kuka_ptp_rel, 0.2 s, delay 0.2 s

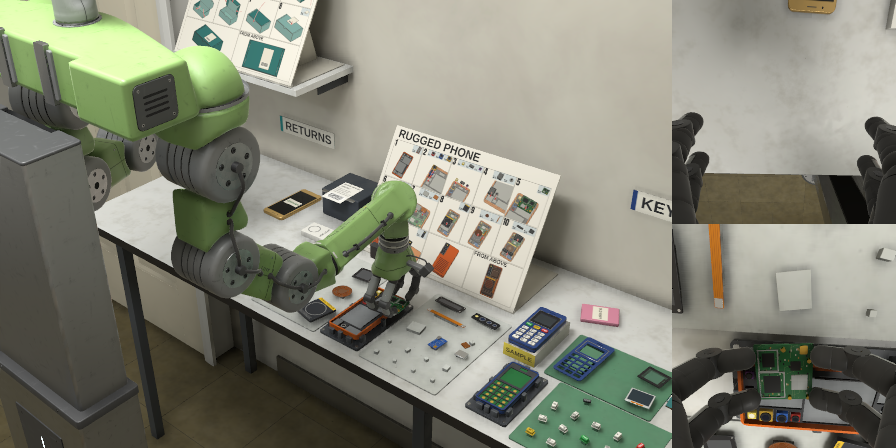R joints 0 -3 42 60 141 119 -45, 526 -186 32, 4 3 -100, -100 -8 -4, 38, tips 18 -27 130, 18 27 131, -18 27 131, -18 -27 131. L joints 19 0 76 28 131 133 -158, 531 357 164, 0 0 -100, 0 -100 0, 126, tips 18 74 147, 18 -74 147, -18 -74 147, -18 74 147. Torso joints 782. Base. Camera -617 -1088 1077, 63 59 -50, 66 -75 -3

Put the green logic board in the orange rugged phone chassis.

R: PTP_REL {A1 -0.56, A2 0.44, A3 -0.56, A4 -0.22, A5 0.49, A6 -0.59, A7 1.40}
R: GRIP(23.6)
